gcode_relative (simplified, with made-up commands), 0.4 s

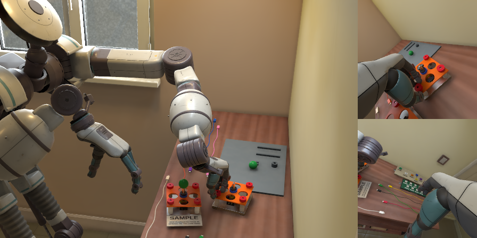R 618 -332 318, 0 0 -100, 100 0 0, 119, tips 21 -14 152, 30 130 154, 6 130 155. L 789 59 74, 1 8 -100, -18 -98 -8, 23, tips 21 -37 153, 34 -80 154, 9 -80 154. Base. Camera 1216 -1279 1059, -35 82 -45, 92 40 1

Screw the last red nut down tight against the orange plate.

T2 G91 G1 X1.1 Y-0.2 Z-1.9 A-2.7 B0.4 C4.2 S23.9
T2 M100 (thumb) 0.2 2.2 0.2
T2 M100 (index) 0.0 0.5 0.8
T2 M100 (middle) 0.0 1.2 -0.2
